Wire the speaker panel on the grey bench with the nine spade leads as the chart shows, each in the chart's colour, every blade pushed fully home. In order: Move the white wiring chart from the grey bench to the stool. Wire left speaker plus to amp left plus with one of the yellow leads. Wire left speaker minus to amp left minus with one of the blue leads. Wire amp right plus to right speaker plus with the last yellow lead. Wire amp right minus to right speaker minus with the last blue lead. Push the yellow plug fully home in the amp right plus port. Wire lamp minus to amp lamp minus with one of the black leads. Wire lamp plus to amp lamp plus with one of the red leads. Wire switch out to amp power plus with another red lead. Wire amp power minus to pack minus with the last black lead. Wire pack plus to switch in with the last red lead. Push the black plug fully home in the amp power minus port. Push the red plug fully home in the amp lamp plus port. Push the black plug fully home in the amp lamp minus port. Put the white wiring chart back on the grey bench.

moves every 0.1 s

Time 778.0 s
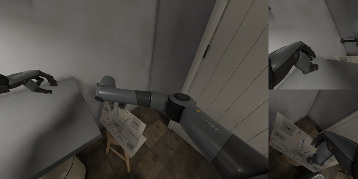C535 R468617362478595477566532568047t517515624i526578625m506579624r485579621e542563310 L399561340518589542500543410022t517472623i525434625m506434624r487460566e395508212 E500536

R516503517
R521504521
R521506522
R518509519
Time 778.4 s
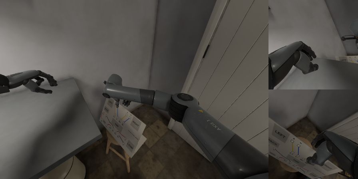C535 R476619370478595477566532568047t517515624i526578625m506579624r485579621e545563310 L399560339518589542500543410022t517472623i525434625m506434624r487460566e395508212 E500536

R510513510
R502517501
R496520496 L500500500
R494519494
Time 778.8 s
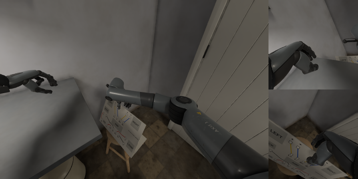C535 R477627371478595477566532568047t517515624i526578625m506579624r485579621e545567310 L399560340518589542500543410022t517472623i525434625m506434624r487460566e395508212 E500536

R495516494
R497511496
hold
hold
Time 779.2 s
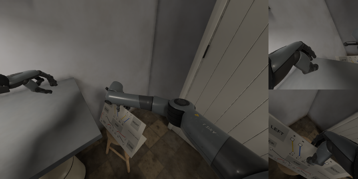C535 R476631370478595477566532568047t517515624i526578625m506579624r485579621e544569309 L399561340518589542500543410022t517472623i525434625m506434624r487460566e395508212 E500536

R500500500
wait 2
Rt500505500i500495500m500495500r500495500
hold
Rt500505500i500495500m500495500r500495500
Rt500505500i500496500m500495500r500495500
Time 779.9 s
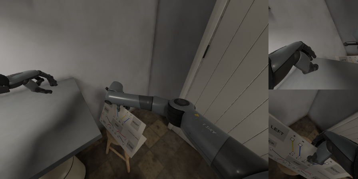C535 R476631370478595477566532568037t517520624i526573625m506573624r485573621e544569309 L399561340518589542500543410022t517472623i525434625m506434624r487460566e395508212 E500536

Rt500505500i500496500m500495500r500495500
Rt500505500i500496500m500495500r500495500
Rt500505500i500496500m500495500r500495500
Rt500505500i500496500m500495500r500495500
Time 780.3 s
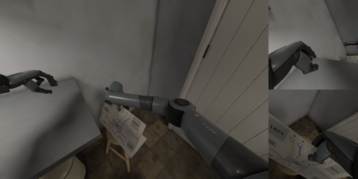C535 R476631370478595477566532568025t517526624i525568625m506567624r486567621e544569309 L399561340518589542500543410022t517472623i525434625m506434624r487460566e395508212 E500536

Rt500505500i500496500m500495500r500495500
Rt500505500i500495500m500495500r500495500
Rt500506500i500495500m500495500r500495500
Rt500506500i500495500m500495500r500495500
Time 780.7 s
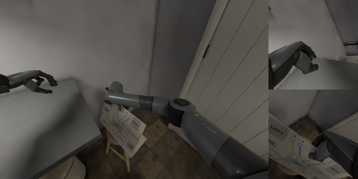C535 R476631370478595477566532568013t517532624i525562625m506561625r486561621e544569309 L399561340518589542500543410022t517472623i525434625m506434624r487460566e395508212 E500536

Rt500506500i500495500m500495500r500495500
Rt500506500i500495500m500501500r500500499
Rt500506500i500495500m500502500r500501500
Rt500506500i500495500
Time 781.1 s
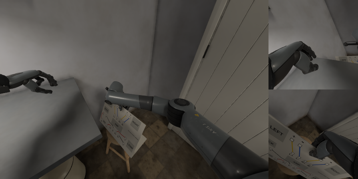C535 R476631370478595477566532568003t517539624i524557625m506560625r486560621e544569309 L399561340518589542500543410022t517472623i525434625m506434624r487460566e395508212 E500536

Rt501509497i500495498m500496499r500499500
Rt503522489i499487494m500491497r500496499
Rt505534479i498479489m500487495r500494498
Rt506535478i498477488m500489495
Rt506535479i498477488m500488495r500495498
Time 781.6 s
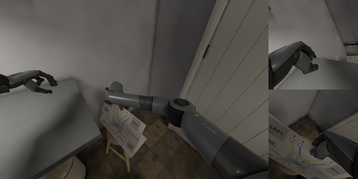C535 R476631369478595477566532568000t516543622i524556624m506557624r486558621e544569309 L399561340518589542500543410022t517472623i525434625m506434624r487460566e395508212 E500536

hold
hold
R501499500
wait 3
R499498499
R498497498
R497495497
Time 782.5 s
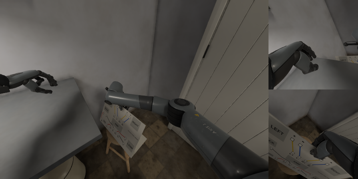C535 R476631369478595477566532568000t516543622i524556624m506556624r487557620e544569309 L399561340518589542500543410022t517472623i525434625m506434624r487460566e395508212 E500536

R495494495
R494492493e500494501
R493491493
R493489493
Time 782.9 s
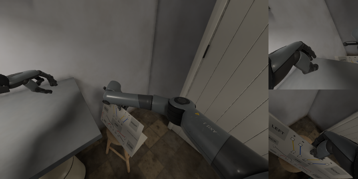C535 R473628367478595477566532568000t516543622i524556624m506556624r487556620e543567309 L399560340518589542500543410022t517472623i525434625m506434624r487460566e395508212 E500536

R493488492
R493485492
R493484492
R494485493t508535480m500489494
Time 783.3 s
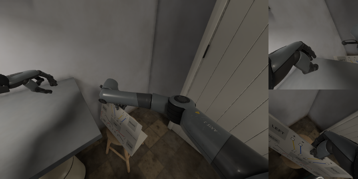C535 R470622363478595477566532568000t516543622i524556624m506556624r487556620e542565310 L399560340518589542500543410022t517472623i525434625m506434624r487460566e395508212 E500536

R495487494
R496490496
R498493498
R499496499
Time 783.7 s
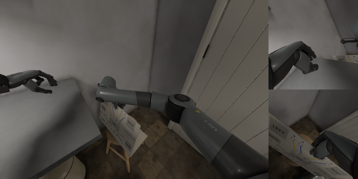C535 R468618362478595477566532568000t517542623i524556624m506555624r487556620e542564310 L399560340518589542500543410022t517472623i525434625m506434624r487460566e395508212 E500536

hold
hold
hold
hold
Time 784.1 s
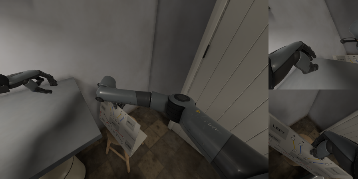C535 R468618362478595477566532568000t517542623i524556624m506555624r487556620e542564310 L399560340518589542500543410022t517472623i525434625m506434624r487460566e395508212 E500536

hold
R500500499
hold
hold
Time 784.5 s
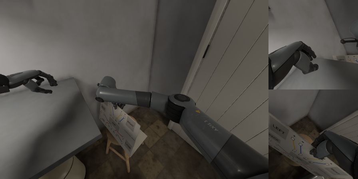C535 R468618361478595477566532568000t517542623i524556624m506555624r487556620e542564310 L399560340518589542500543410022t517472623i525434625m506434624r487460566e395508212 E500536

hold
R500498500500500501500 L500499500
R500495500e501494501 L500495500e500496500
R501490500e501488501 L500491500e500491500
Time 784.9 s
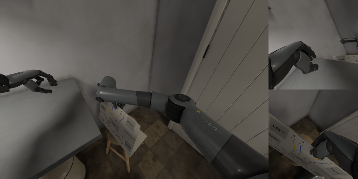C535 R468618361477595477566532568000t517542623i524556624m506555624r487556620e542564310 L399560340518589542500543410022t517472623i525434625m506434624r487460566e395508212 E500536

R501485500e500485500 L500486499e500486500
R501481500e500482500 L501482499e500482500
R500477500e499479500 L501478499e501479500
R500474500e500477500 L500475499e503477500
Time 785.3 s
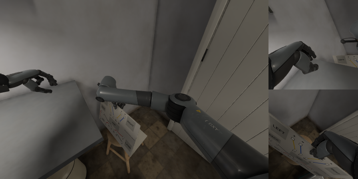C535 R468618361477595477566532568000t517542623i524556624m506555624r487556620e542563310 L399560340518589542500543410022t517472623i525434625m506434624r487460566e395507212 E500536

R500473499e500477500 L500474500e503477500
R501477499e500479500 L501477500e501479500
R500479500e500480500 L501480500e500480500
R500479500e499480500 L500480500e500480500
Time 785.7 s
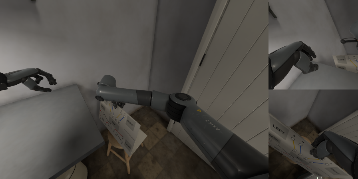C535 R468616361477595477566532568000t517542623i524556624m506555624r487556620e542563310 L399558340518589542500543410022t517472623i525434625m506434624r487460566e396507212 E500536

R500480500e499480500 L500481500e499480500
R501479500e500479500 L500480499e499479500
R501478500e500478500 L501478499e500479500
R500476500e500477500 L500477499e500479500
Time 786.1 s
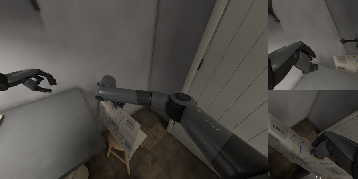C535 R468617361477595477566532568000t517542623i524556624m506555624r487556620e542562310 L399559340518589542500543410022t517472623i525434625m506434624r487460566e396506212 E500536

R500478499e500479500 L500479500e500479500
R500478499e500479500 L500479500e500479500
R500479500e500479500 L501479500e500479500
R501478500e500478500 L500478499e500479500
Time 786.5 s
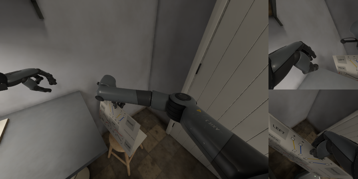C535 R468616361477595477566532568000t517542623i524556624m506555624r487556620e542563310 L399559340518589542500543410022t517472623i525434625m506434624r487460566e396507212 E500536

R501477500e500478500 L500478499e500479500
R500477500e500478500 L500478499e500479500
R500478500e499479500 L501479500e500479500
R500479499e500479500 L501479500e500479500
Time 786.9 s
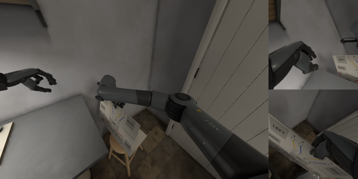C535 R468616361477595477566532568000t517542623i524556624m506555624r487556620e542562310 L399559340518589542500543410022t517472623i525434625m506434624r487460566e396506212 E500536

R500478499e500479500 L500479500e500479500
R501478500t507534480m500488494e500479500 L500480499e499480500
R501478500e500479500 L500479499e500479500
R500477500e500478500 L500477500e500478500
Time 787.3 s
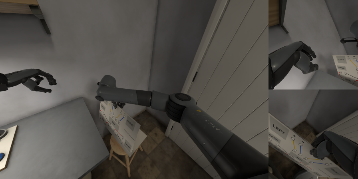C535 R468616361477595477566532568000t517542623i524555624m506555624r487555620e542563310 L399559340518589542500543410022t517472623i525434625m506434624r487460566e396507212 E500536

R500477500e499478500 L500477500e500478500
R500480499e499479500 L501481499e499480500
R500483499e500480500 L501484499e496483500
R500488500e500485500 L501489500e496488500
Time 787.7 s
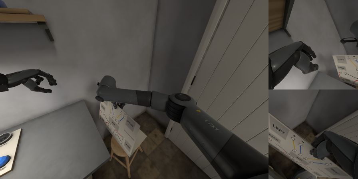C535 R468617361477595477566532568000t517542623i524555624m506555624r487555620e542563310 L399560340518589542500543410022t517472623i525434625m506434624r487460566e395507212 E500536

R500492500 L500493500e499493500
hold
R501498500
hold
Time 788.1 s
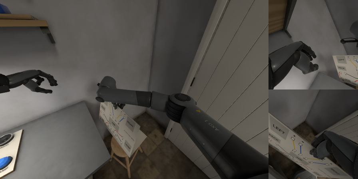C535 R468618361477595477566532568000t517542623i524555624m506555624r487555620e542563310 L399560340518589542500543410022t517472623i525434625m506434624r487460566e395508212 E500536

L500499499
hold
R501497499
R502493499
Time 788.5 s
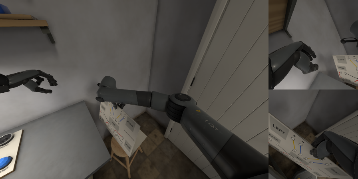C535 R468618361477595477566532568000t517542623i524555624m506555624r487555620e543563310 L399560340518589542500543410022t517472623i525434625m506434624r487460566e395508212 E500536

R505487497500499500500
R508480495500498500500
R511474493500498500500
R514469492500498500500
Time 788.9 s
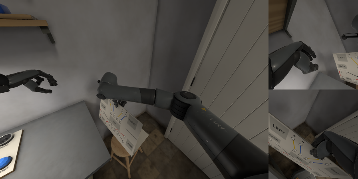C535 R471612360478595477565532569000t517542623i524555624m506555624r487555620e547561311 L399560340518589542500543410022t517472623i525434625m506434624r487460566e395508211 E500536

R515465492499498500500e517482503
R515464492499497500500e518471503
R516465491499497499500e521465500
R519469489499497499500e522463498
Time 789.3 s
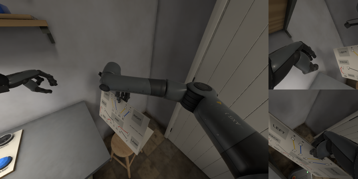C535 R478596356479595476562532572000t517542623i524555624m506555624r487555620e556550311 L399560340518589542500543410022t517472623i525434625m506434624r487460566e395508211 E500536

R522473487499497500500e525467496
R526477485499496500500e530478494
R529481484500495500500e533484492
R531484483500494500500e534482489
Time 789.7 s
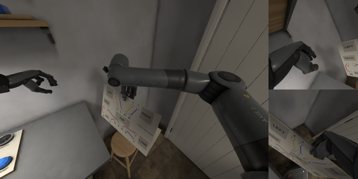C535 R488586350480595475558531575000t517542623i524555624m506555624r487555620e568540309 L399560340518589542500543410022t517472623i525434625m506434624r487460566e395508212 E500536

R532486482499494500500e534483487
R532487481499495499500e533489486
R530487482499495499500e531494486
R527488484499495500500e528496486
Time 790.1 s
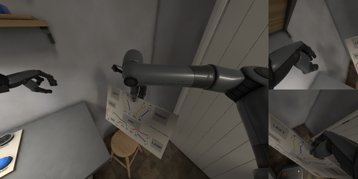C535 R502581342483595474551531580000t517542623i524555624m506555624r487555620e583535303 L399560340518589542500543410022t517472623i525434625m506434624r487460566e395508212 E500536

R522490488499496500500e523496487
R516494492
R509496495499499499500
R503497498
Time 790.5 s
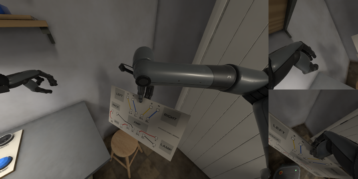C535 R509578337484595473548532582000t517542623i524555624m506555624r487555620e590534299 L399560340518589542500543410022t517472623i525434625m506434624r487460566e395508212 E500536

hold
hold
Rt506534481m500488493r500499500
hold
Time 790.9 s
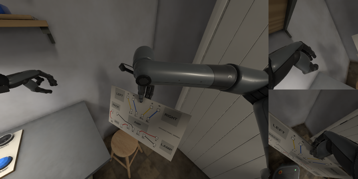C535 R509578337484595472548532582000t517542623i524555624m506555624r487555620e590533298 L399560340518589542500543410022t517472623i525434625m506434624r487460566e395508212 E500536

B500500505
B500500514
B500500524
L498500499 B500500532
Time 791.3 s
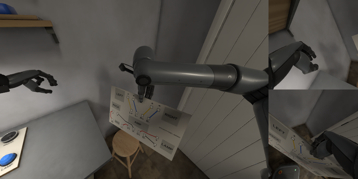C535 R509578337484595472548532582000t517542623i524555624m506555623r487556620e590533298 L399560340517589542500543410022t517472623i525434625m506434624r487460566e394508211 E500536

B500500540
R499499499500499500500 B500500547
R499499499 B500500553
L499500498 B500500558
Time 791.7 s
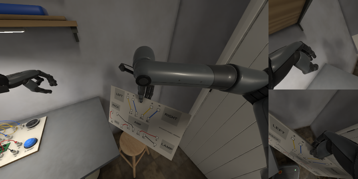C535 R509578337485595472548532582000t517542623i524555624m506555623r487556620e590533299 L399560340518589542500543410022t517472623i525434625m506434624r487460566e395508211 E500536

Rr500497499 B500500565
B500500570
R499499500 B500500575
B500500578
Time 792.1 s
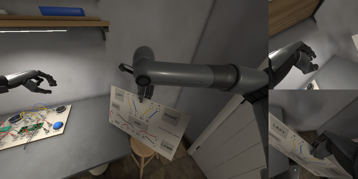C535 R509578337485595472548532582000t517542623i524555624m506555623r487555620e590534299 L399560339518589542500543410022t517472623i525434625m506434624r487460566e395508211 E500536

L500499499e498503499 B500500582
R500498499 B500500583
B500500584
B500500584
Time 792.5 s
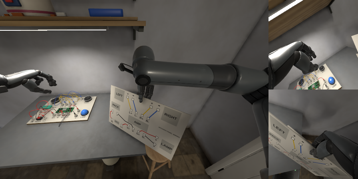C535 R509578337485595472548532582000t517542623i524555624m506555623r487555620e590533299 L399560339518589542500543410022t517472623i525434625m506434624r487460566e395509211 E500536

B500500585
B500500582
B500500580
B500500577
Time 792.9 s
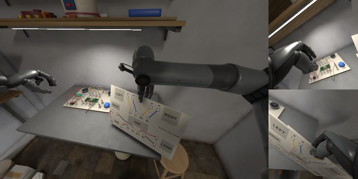C535 R509578337485595472548532582000t517542623i524555624m506555623r487555620e587533301 L399560339518589542500543410022t517472623i525434625m506434624r487460566e395509208 E500536

B500500573
B500500568
B500500563
B500500557
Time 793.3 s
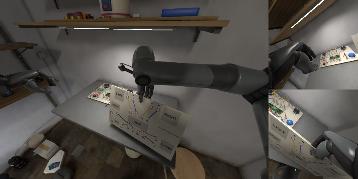C535 R509578337485595472548532582000t517542623i524555624m506555623r487555620e588533301 L399560339518589542500543410022t517472623i525434625m506434624r487460566e395509209 E500536

L501499500 B500500550
B500500542
R502499500 L501500500 B500500535
B500500527
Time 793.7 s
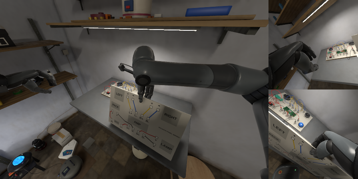C535 R509578337485595472548532582000t517542623i524555624m506555623r487555620e589533300 L399560339518589542500543410022t517472623i525434625m506434624r487460566e395509210 E500536

L502500500 B500500519
B500500511
L502499501e502496502
hold
